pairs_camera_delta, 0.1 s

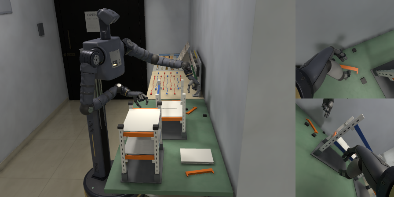R -33 46 1976, 47 88 1, 85 -45 -25, 40, tips 15 20 124, 24 74 125, 6 74 125, -10 40 66, -22 39 60. L 357 -47 2134, -26 96 -1, -96 -26 -1, 40, tips 15 -19 124, 24 -74 125, 7 -74 125, -10 -40 66, -22 -39 59. Base. Camera 903, -4 -93 -36

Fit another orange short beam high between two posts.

R: grip=-1 thumb thumb_x=+0 thumb_y=-1 thumb_z=+0 index index_x=+0 index_y=+1 index_z=+0 middle middle_x=+0 middle_y=+1 middle_z=-1 ring ring_x=+0 ring_y=+0 ring_z=+0 little little_x=+0 little_y=+0 little_z=+0 | L: position x=+1 y=+22 z=+11 rotation rx=+3.1 ry=+8.2 rz=-2.2 grip=-1 thumb thumb_x=+0 thumb_y=+0 thumb_z=+0 index index_x=+0 index_y=+0 index_z=+0 middle middle_x=+0 middle_y=+0 middle_z=+0 ring ring_x=+0 ring_y=+0 ring_z=+0 little little_x=+1 little_y=-1 little_z=+0 | base forward=+0 left=+0 turn_left=+0.0
